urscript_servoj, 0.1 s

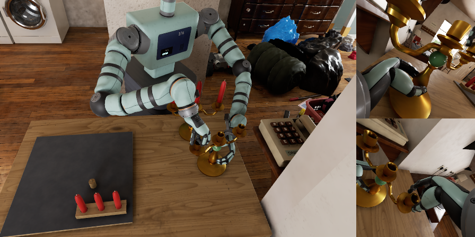R joints 57 55 -28 105 82 -106 73, 566 -237 190, 4 -3 -100, 100 8 4, 8, tips -4 25 104, 28 53 105, 5 38 58. L joints 69 18 -79 56 31 12 114, 585 -138 53, -14 -95 -26, -99 15 1, 31, tips 13 -16 105, 18 -59 105, 4 -60 105. Torso joints 258. Base. Camera 884 -623 790, -53 47 -71, 61 79 7
servoj([0.9898, 0.9525, -0.4916, 1.8398, 1.4349, -1.8464, 1.2776]) # right
rq_move(231) # right
set_thumb([-0.004, 0.025, 0.104]) # right
set_index([0.028, 0.053, 0.105]) # right
set_middle([0.005, 0.038, 0.058]) # right
servoj([1.2076, 0.3187, -1.3807, 0.9822, 0.5360, 0.2164, 1.9964]) # left
rq_move(157) # left
set_thumb([0.013, -0.016, 0.105]) # left
set_index([0.018, -0.059, 0.105]) # left
set_middle([0.004, -0.060, 0.105]) # left
set_torso([0.258])
set_base([0.000, 0.000, 0.0000])

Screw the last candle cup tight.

servoj([0.9903, 0.9519, -0.4918, 1.8382, 1.4346, -1.8460, 1.2766]) # right
rq_move(255) # right
set_thumb([0.005, 0.033, 0.104]) # right
set_index([0.023, 0.044, 0.104]) # right
set_middle([0.005, 0.038, 0.057]) # right
servoj([1.2055, 0.3151, -1.3803, 0.9771, 0.5331, 0.2191, 1.9922]) # left
rq_move(204) # left
set_thumb([0.010, -0.035, 0.100]) # left
set_index([0.018, -0.048, 0.102]) # left
set_middle([0.004, -0.052, 0.102]) # left
